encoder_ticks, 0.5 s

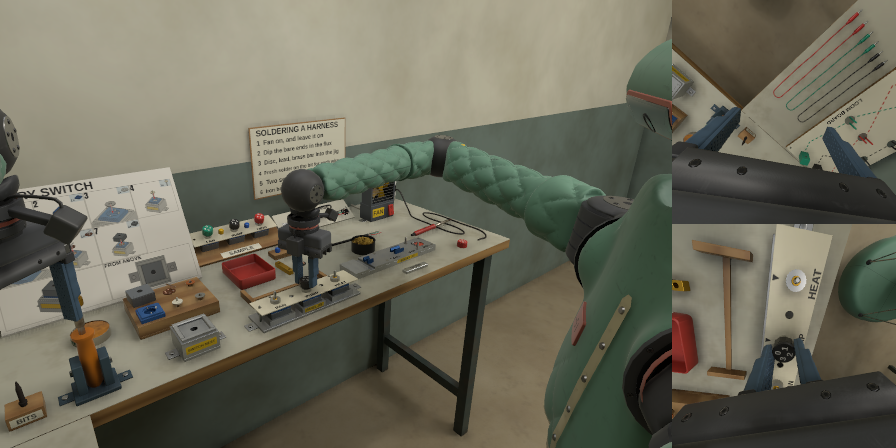R joints 96 55 -92 121 94 -91 -12, 658 -221 69, 0 0 -100, -98 22 0, 27. L joints 118 53 -101 101 108 -98 48, 755 313 260, 0 0 -100, 0 100 0, 110. Torso joints 506. Base. Camera 324 563 535, 30 -88 -37, -95 -31 -1
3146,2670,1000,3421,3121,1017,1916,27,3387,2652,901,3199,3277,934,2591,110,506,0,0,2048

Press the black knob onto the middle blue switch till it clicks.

3148,2671,1002,3422,3124,1014,1916,0,3388,2654,901,3202,3277,934,2593,110,507,0,0,2048
